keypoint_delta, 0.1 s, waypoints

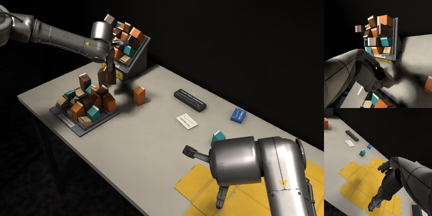R 189 567 387, 0 100 0, 60 0 80, 104, tips 9 -10 133, 25 112 135, 6 113 135, -11 113 131. L -196 665 1047, 1 100 1, 16 1 -99, 32, tips 14 -25 134, 25 -74 135, 6 -73 135, -11 -44 65. Base. Camera 830, 3 65 76, 100 -5 0

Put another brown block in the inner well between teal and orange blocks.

R500500500500500501500500501m500500500 L435441422513499520483499478t503465488i498519494m500517493r500499496 B499500500
